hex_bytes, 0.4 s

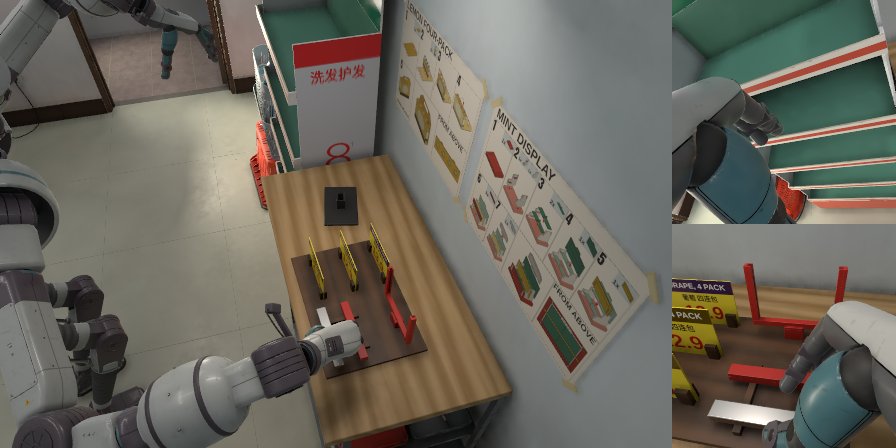R -12 944 526, -12 84 53, 98 1 20, 19, tips 21 30 153, 22 85 155, 8 54 93. L -395 687 1195, 0 100 0, -77 0 -64, 119, tips 21 14 152, 30 -130 154, 6 -130 154. Base. Camera 1005, 0 74 67, 100 0 0

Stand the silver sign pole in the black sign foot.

7DA7F8865800800800D4A8008008008008008008008008007FF8087FE800800800000800800800800800800800800800800800800
